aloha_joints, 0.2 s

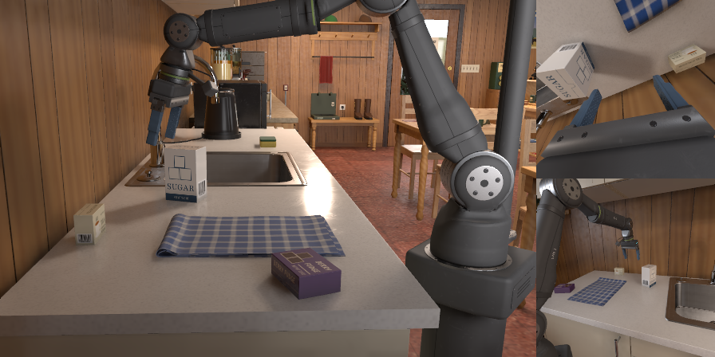R joints 55 34 64 -1 67 3, 398 -540 176, 14 -22 -97, 85 53 1, 93. Camera 1038 347 330, -72 -65 -23, -67 74 1
[0.957, 0.590, 1.118, -0.010, 1.171, 0.061, 0.85]

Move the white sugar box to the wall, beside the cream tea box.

[1.037, 0.566, 1.153, -0.011, 1.164, 0.040, 0.85]
